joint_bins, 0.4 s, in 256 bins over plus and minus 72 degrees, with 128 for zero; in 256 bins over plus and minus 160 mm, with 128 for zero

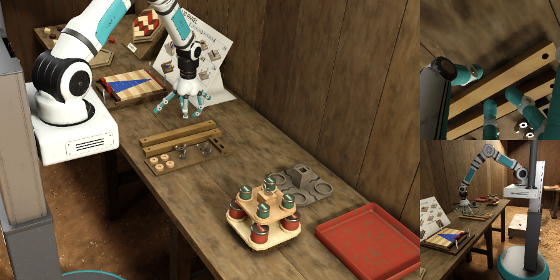R joints -28 49 97 0 34 116, 549 264 874, 0 0 -100, 4 -100 0, 41, tips 0 -28 147, 113 -37 129, 17 23 147, -17 23 147, -112 -36 130. Torso joints 772. Base. Camera -169 -1157 1827, 42 72 -56, 88 -47 5

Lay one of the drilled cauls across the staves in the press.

128 127 134 128 123 128 66 128 128 128 128 128 128 128 128 128 128 128 128 128 128 128 128 128 128 128
